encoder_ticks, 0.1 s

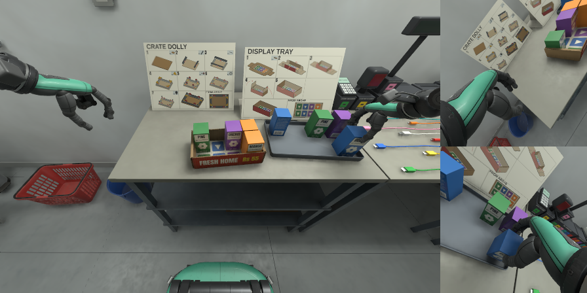R joints 128 86 -122 98 78 -52 24, 535 -472 101, 0 0 -100, 99 -12 0, 58, tips 15 9 124, 24 82 125, 6 81 126, -10 40 66, -22 39 60. L joints 109 88 -87 113 96 -64 -1, 488 341 187, 0 0 -100, -90 44 0, 42, tips 15 -19 124, 24 -75 125, 7 -75 125, -10 -40 66, -21 -39 59. Torso joints 211. Base. Head 0 38. Camera 157 0 438, 68 0 -74, 0 -100 0
3506,3029,665,3166,2930,1452,2318,58,15,9,124,24,82,125,6,81,126,-10,40,66,-22,39,60,3292,3045,1055,3328,3137,1315,2041,42,15,-19,124,24,-75,125,7,-75,125,-10,-40,66,-21,-39,59,211,0,0,2048,2049,2481

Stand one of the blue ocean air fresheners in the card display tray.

3506,3029,665,3166,2930,1452,2318,41,16,23,123,24,76,125,6,77,125,-10,40,63,-21,40,58,3292,3045,1055,3328,3137,1315,2041,42,15,-18,124,24,-75,125,7,-75,125,-10,-40,66,-21,-39,59,211,0,0,2048,2049,2481
